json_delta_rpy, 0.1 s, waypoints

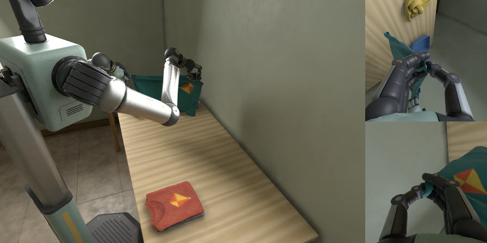R 774 -145 418, 74 -21 -64, -46 54 -71, 1, tips 0 -6 143, 23 1 144, 0 12 148, -23 3 144. L 494 162 415, 73 22 -64, 43 58 69, 0, tips 0 7 144, 23 -1 144, 0 -11 148, -23 -3 144. Base. Camera -195 -813 897, 64 52 -57, 63 -78 0

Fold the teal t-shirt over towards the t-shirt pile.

{"right": {"position": {"x": 25.8, "y": 41.9, "z": -4.8}, "rotation": {"roll": 0.1, "pitch": 0.2, "yaw": 0.1}, "thumb": {"thumb_x": 0.0, "thumb_y": 7.4, "thumb_z": -3.3}, "index": {"index_x": 0.0, "index_y": -0.1, "index_z": 0.0}, "middle": {"middle_x": 0.0, "middle_y": -11.4, "middle_z": -4.7}, "ring": {"ring_x": 0.0, "ring_y": -1.2, "ring_z": -0.6}}, "left": {"position": {"x": 1.7, "y": 4.7, "z": 0.0}, "rotation": {"roll": -0.1, "pitch": 0.1, "yaw": -0.7}, "grip": 0.01, "thumb": {"thumb_x": 0.0, "thumb_y": -7.9, "thumb_z": -4.3}, "middle": {"middle_x": 0.0, "middle_y": 9.4, "middle_z": -3.8}, "ring": {"ring_x": 0.0, "ring_y": 0.4, "ring_z": -0.1}}, "base": {"forward": 0.2, "left": 0.1, "turn_left": 0.0}}
